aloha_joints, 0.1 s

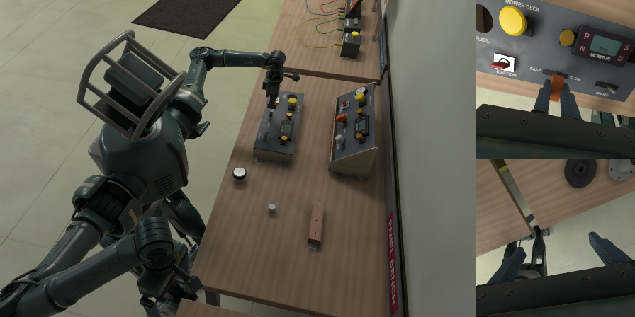R joints 151 70 -114 110 -60 115 -138, 328 -348 324, 1 0 -100, 0 -100 0, 110. L joints 91 112 -83 106 -88 98 4, 244 576 127, 0 0 -100, 18 -98 0, 17. Torso joints 379. Base. Camera 595 -599 1107, -27 62 -73, 92 40 0
[1.592, 1.958, -1.452, 1.848, -1.542, 1.711, 0.077, 0.16, 2.637, 1.227, -1.994, 1.918, -1.040, 2.000, -2.409, 1.00, 0.379, 0.000, 0.000, 0.000]

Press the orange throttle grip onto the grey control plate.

[1.587, 1.962, -1.481, 1.852, -1.550, 1.677, 0.072, 0.00, 2.637, 1.227, -1.994, 1.918, -1.040, 2.000, -2.409, 1.00, 0.379, 0.000, 0.000, 0.000]
